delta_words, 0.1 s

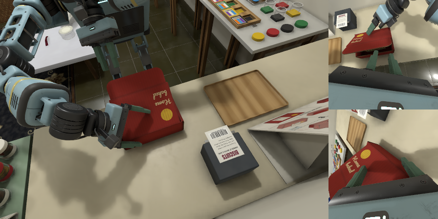R -109 476 240, 67 70 24, -30 55 -78, 98. L -197 359 401, 21 76 -62, -96 27 0, 30. Base. Camera 568, -6 84 54, 100 8 0

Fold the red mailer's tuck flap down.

R right 0 tipaway 0 L left 1 near 2 tipaway 1
